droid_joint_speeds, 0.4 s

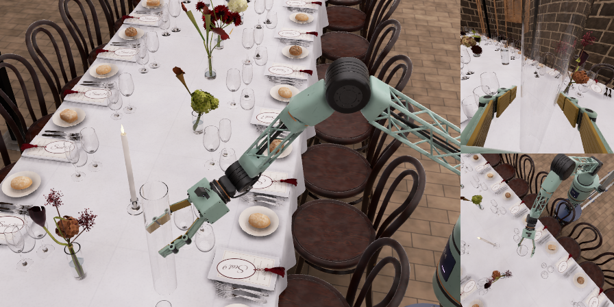R joints -3 55 93 127 41 27, 1110 232 267, 71 56 -44, 62 -79 0, 112. Torso joints 194. Base. Camera 687 1267 1574, 14 -75 -65, -98 -19 1

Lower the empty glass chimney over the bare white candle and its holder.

[0.00, 0.00, 0.00, -0.01, 0.00, 0.01, 0.59, 0.000, 0.000, 0.000, 0.000]
